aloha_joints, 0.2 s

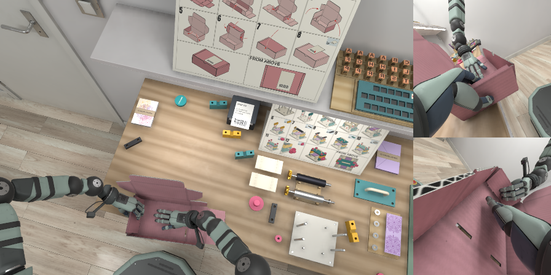R joints 96 24 37 96 0 -21 -112, 412 -37 760, -1 12 -99, -18 98 12, 25, tips 47 87 63, 23 121 81, 4 130 84, -15 122 81. L joints 105 43 28 106 -8 -31 -90, 372 119 814, -33 -30 -89, -28 94 -21, 19, tips 13 -24 104, 18 -54 105, 4 -56 104, -11 -58 102. Torso joints 708. Base. Camera 363 -197 1980, 33 14 -94, 35 -94 -1
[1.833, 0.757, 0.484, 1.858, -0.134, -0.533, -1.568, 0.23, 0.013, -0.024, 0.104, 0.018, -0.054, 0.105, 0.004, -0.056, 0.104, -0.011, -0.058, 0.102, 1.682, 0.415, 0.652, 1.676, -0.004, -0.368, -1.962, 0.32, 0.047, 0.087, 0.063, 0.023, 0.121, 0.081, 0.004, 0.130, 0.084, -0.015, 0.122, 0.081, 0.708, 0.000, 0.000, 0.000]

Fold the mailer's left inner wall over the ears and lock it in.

[1.736, 0.755, 0.520, 1.769, -0.173, -0.624, -1.504, 0.06, 0.014, -0.038, 0.100, 0.018, -0.046, 0.103, 0.004, -0.051, 0.104, -0.011, -0.056, 0.101, 1.687, 0.389, 0.640, 1.670, 0.038, -0.344, -1.940, 0.13, 0.046, 0.087, 0.063, 0.022, 0.120, 0.082, 0.002, 0.099, 0.106, -0.015, 0.122, 0.081, 0.707, 0.000, 0.000, 0.000]
